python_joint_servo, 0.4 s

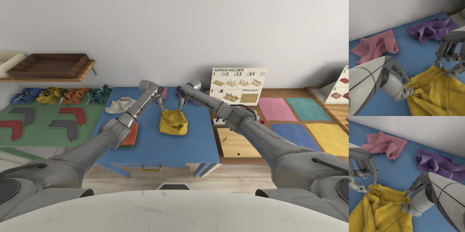R joints 52 18 -54 62 57 -67 54, 699 -35 836, -47 33 -82, 87 0 -50, 8, tips 16 34 134, 17 68 135, 7 48 80, -11 43 71. L joints 42 11 -27 62 38 -79 40, 698 87 835, -46 -34 -82, -87 -1 50, 7, tips 16 -34 133, 17 -67 135, 7 -47 80, -11 -43 71. Torso joints 840. Base. Head 0 54. Camera 132 0 1529, 58 0 -81, 0 -100 0
right.servo_j([0.902, 0.315, -0.941, 1.076, 0.995, -1.166, 0.950])
right.gripper.move(0.008)
right.move_thumb(0.016, 0.034, 0.134)
right.move_index(0.017, 0.068, 0.135)
right.move_middle(0.007, 0.048, 0.080)
right.move_ring(-0.011, 0.043, 0.071)
left.servo_j([0.740, 0.196, -0.467, 1.079, 0.671, -1.372, 0.702])
left.gripper.move(0.007)
left.move_thumb(0.016, -0.034, 0.133)
left.move_index(0.017, -0.067, 0.135)
left.move_middle(0.007, -0.047, 0.080)
left.move_ring(-0.011, -0.043, 0.071)
torso.move(0.840)
base.move(0.000, 0.000, 0.000)
head.move(0.001, 0.943)

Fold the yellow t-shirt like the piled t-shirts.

right.servo_j([0.824, 0.432, -0.970, 1.393, 0.772, -1.109, 1.128])
right.gripper.move(0.017)
right.move_thumb(0.014, 0.027, 0.134)
right.move_index(0.016, 0.074, 0.135)
right.move_middle(0.007, 0.047, 0.080)
left.servo_j([0.628, 0.262, -0.500, 1.388, 0.557, -1.328, 0.764])
left.gripper.move(0.016)
left.move_thumb(0.015, -0.028, 0.134)
left.move_index(0.017, -0.073, 0.135)
left.move_ring(-0.011, -0.044, 0.071)
